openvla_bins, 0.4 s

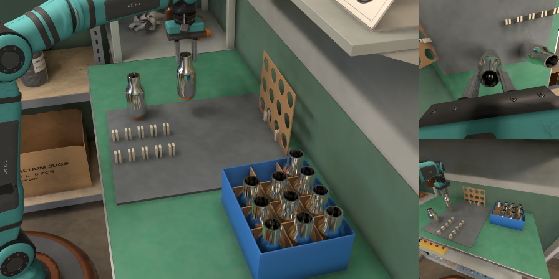R -74 -256 1568, 0 81 59, -97 15 -21, 39. Base. Camera 937, 0 -81 -59

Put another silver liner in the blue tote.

154 132 62 128 128 128 70 128 128 128
